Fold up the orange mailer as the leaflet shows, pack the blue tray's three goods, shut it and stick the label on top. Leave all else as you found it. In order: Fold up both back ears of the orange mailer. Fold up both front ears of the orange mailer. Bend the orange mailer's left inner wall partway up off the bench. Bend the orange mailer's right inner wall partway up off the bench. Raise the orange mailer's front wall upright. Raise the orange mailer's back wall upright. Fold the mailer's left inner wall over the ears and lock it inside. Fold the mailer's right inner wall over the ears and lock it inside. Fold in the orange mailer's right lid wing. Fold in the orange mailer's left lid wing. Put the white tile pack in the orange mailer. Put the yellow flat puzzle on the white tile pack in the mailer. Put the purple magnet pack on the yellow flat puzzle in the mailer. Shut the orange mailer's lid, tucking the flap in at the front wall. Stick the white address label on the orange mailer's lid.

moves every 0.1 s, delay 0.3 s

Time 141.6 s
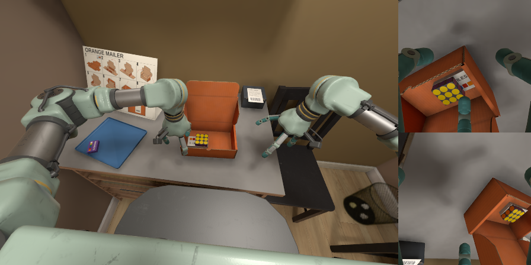C552 R570622334472596505404472505142t500418647i571541647m429541646e632576278 L480629336500600501400500507082t500549647i543476647m458475647e414573322 E505552

L434499507500488500500
L431500507500486500500
L429500508500485500500
L428501509500485500500
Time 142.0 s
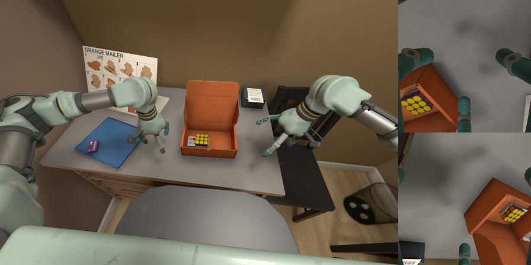C552 R570622334472596505404472505142t500418647i571541647m429541646e632576278 L456629338500600500400500497082t500549647i543476647m458475647e392571309 E505552

L428501509500486501500
L429502509500486501500
L431502509500486501500
L433502509501485500500
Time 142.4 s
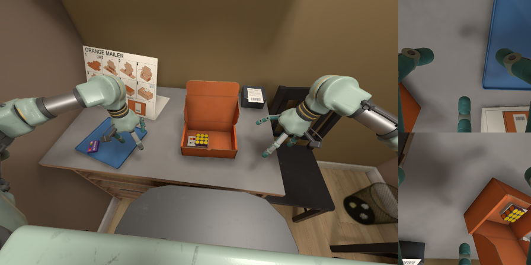C552 R571622334472596505404472505142t500418647i571541647m429541646e632576278 L432630341501600500402500480082t500549647i543476647m458475647e378569295 E505552

L435502509501486500500
L439503508501486500500
L443504507500486501500
L449504506500485501500
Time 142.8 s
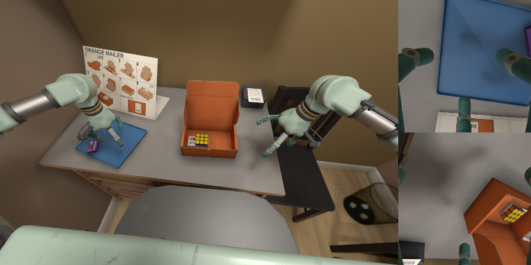C552 R571622334472596505404472505142t500418647i571541647m429541646e632576278 L412631344500600500406500466082t500549647i543476647m458475647e372567287 E505552

L454505506500485501500
L461505505500486500500
L468506504501486500500
L477506502501486500500
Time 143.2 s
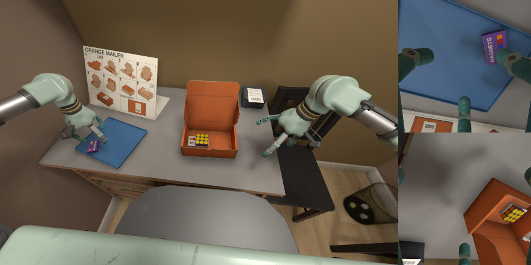C552 R571622334472596505404472505142t500418647i571541647m429541646e632576278 L393633347500600500413500451082t500549647i543476647m458475647e369566281 E505552

L485508501501486501500
L493514500
L498519500500495500500
L500516500
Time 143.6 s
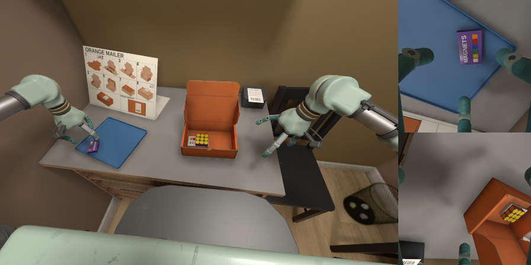C552 R571622334472596505404472505142t500418647i571541647m429541646e632576278 L382635348500600500422500437082t500549647i543476647m458475647e368566279 E505552

hold
hold
hold
L501498498
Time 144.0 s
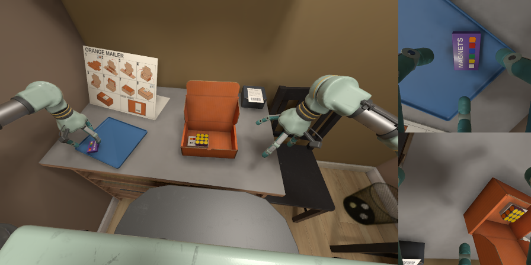C552 R571622334472596505404472505142t500418647i571541647m429541646e632576278 L381641349500600500426500432082t500549647i543476647m458475647e369568280 E505552

hold
L501501499t500495500i496502500m504503500
L500505499
L500510499t500495500i496502500
L499512499t500495500i495502500m504502500
